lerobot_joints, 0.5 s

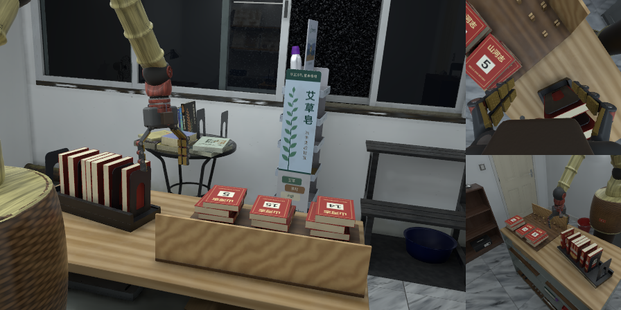R joints 16 36 14 94 -14 41 125, 583 -207 192, -12 -13 -98, -75 66 1, 124. Torso joints 404. Base. Camera -595 -602 588, 95 15 -27, 17 -98 5
{"j1.pos": 16.5, "j2.pos": 35.7, "j3.pos": 14.1, "j4.pos": 94.4, "j5.pos": -13.5, "j6.pos": 41.0, "j7.pos": 125.2, "grip.pos": 94, "t1.pos": 404.1, "forward.pos": 0.0, "left.pos": 0.0, "turn_left.pos": 0.0}

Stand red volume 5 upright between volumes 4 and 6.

{"j1.pos": 28.0, "j2.pos": 34.2, "j3.pos": 16.9, "j4.pos": 97.0, "j5.pos": 10.2, "j6.pos": 27.4, "j7.pos": 110.6, "grip.pos": 94, "t1.pos": 404.1, "forward.pos": -0.1, "left.pos": -0.3, "turn_left.pos": 0.0}
